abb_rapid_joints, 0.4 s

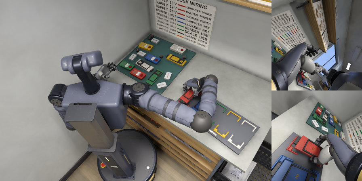R joints 78 124 -95 111 129 -61 -77, 250 -510 73, 0 1 -100, 67 75 1, 52, tips 15 12 125, 25 79 125, 7 79 125, -10 43 56, -22 42 51. L joints -7 12 -22 137 110 -45 19, 268 -24 281, -52 -77 38, -85 41 -34, 52, tips 15 -14 124, 21 -80 125, 4 -80 125, -12 -81 122, -27 -83 109. Torso joints 618. Base. Camera -494 -379 1154, 57 17 -80, 9 -99 -15
T_ROB_R: MoveAbsJ [78.4,124.1,-94.7,110.9,129.0,-60.7,-77.0], vmax, fine, tool0;
T_ROB_R: g_MoveTo 51.8;
T_ROB_R: Set_thumb [14.8,12.4,124.5];
T_ROB_R: Set_index [24.8,78.9,125.4];
T_ROB_R: Set_middle [6.8,79.4,125.2];
T_ROB_R: Set_ring [-9.8,43.1,55.7];
T_ROB_R: Set_little [-22.0,41.6,50.7];
T_ROB_L: MoveAbsJ [-6.6,12.0,-21.6,136.8,110.3,-45.2,18.8], vmax, fine, tool0;
T_ROB_L: g_MoveTo 51.9;
T_ROB_L: Set_thumb [15.1,-13.5,124.1];
T_ROB_L: Set_index [21.0,-80.5,125.4];
T_ROB_L: Set_middle [4.0,-80.3,125.1];
T_ROB_L: Set_ring [-12.5,-80.8,121.6];
T_ROB_L: Set_little [-27.4,-82.7,109.1];
Set_torso [618.3];
Set_base [0.0,0.0,0.0];

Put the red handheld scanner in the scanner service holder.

T_ROB_R: MoveAbsJ [78.5,123.6,-96.2,110.7,128.7,-59.6,-77.5], vmax, fine, tool0;
T_ROB_R: g_MoveTo 37.3;
T_ROB_R: Set_thumb [18.7,48.4,115.5];
T_ROB_R: Set_index [21.9,60.4,122.6];
T_ROB_R: Set_middle [5.1,61.4,120.2];
T_ROB_R: Set_ring [-9.9,43.3,55.6];
T_ROB_R: Set_little [-21.6,41.6,50.7];
T_ROB_L: Set_thumb [15.2,-12.8,124.0];
T_ROB_L: Set_index [21.0,-80.4,125.0];
T_ROB_L: Set_middle [4.0,-80.2,124.8];
T_ROB_L: Set_ring [-12.5,-80.5,121.6];
T_ROB_L: Set_little [-28.0,-83.5,109.7];
